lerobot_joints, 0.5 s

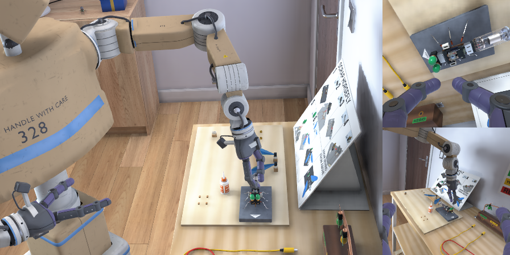R joints 10 46 -3 129 -53 22 140, 324 -121 329, 19 98 -7, 97 -17 15, 126, tips 0 -74 146, 0 74 147. L joints 93 41 -108 89 -63 -10 59, 485 319 114, 26 0 -96, -18 98 -5, 14, tips 0 16 145, 0 -15 146. Torso joints 554. Base. Camera 1080 -645 1030, -54 64 -54, 80 59 -10
{"right_j1.pos": 10.1, "right_j2.pos": 46.0, "right_j3.pos": -2.5, "right_j4.pos": 128.8, "right_j5.pos": -53.1, "right_j6.pos": 21.6, "right_j7.pos": 140.2, "right_grip.pos": 100, "right_thumb_x.pos": 0.0, "right_thumb_y.pos": -74.4, "right_thumb_z.pos": 146.1, "right_index_x.pos": 0.0, "right_index_y.pos": 73.6, "right_index_z.pos": 146.7, "left_j1.pos": 92.6, "left_j2.pos": 40.6, "left_j3.pos": -107.9, "left_j4.pos": 89.1, "left_j5.pos": -63.2, "left_j6.pos": -10.0, "left_j7.pos": 58.5, "left_grip.pos": 11, "left_thumb_x.pos": 0.0, "left_thumb_y.pos": 15.8, "left_thumb_z.pos": 145.2, "left_index_x.pos": 0.0, "left_index_y.pos": -14.9, "left_index_z.pos": 146.1, "t1.pos": 554.1, "forward.pos": 0.0, "left.pos": 0.0, "turn_left.pos": 0.0}

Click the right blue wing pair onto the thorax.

{"right_j1.pos": 10.1, "right_j2.pos": 46.0, "right_j3.pos": -2.6, "right_j4.pos": 128.6, "right_j5.pos": -53.2, "right_j6.pos": 21.6, "right_j7.pos": 139.9, "right_grip.pos": 100, "right_thumb_x.pos": 0.0, "right_thumb_y.pos": -74.4, "right_thumb_z.pos": 146.1, "right_index_x.pos": 0.0, "right_index_y.pos": 73.6, "right_index_z.pos": 146.8, "left_j1.pos": 93.1, "left_j2.pos": 59.9, "left_j3.pos": -110.8, "left_j4.pos": 99.4, "left_j5.pos": -60.9, "left_j6.pos": -22.7, "left_j7.pos": 62.8, "left_grip.pos": 14, "left_thumb_x.pos": 0.0, "left_thumb_y.pos": 16.7, "left_thumb_z.pos": 146.2, "left_index_x.pos": 0.0, "left_index_y.pos": -16.6, "left_index_z.pos": 146.0, "t1.pos": 555.0, "forward.pos": 0.2, "left.pos": 0.2, "turn_left.pos": 0.0}
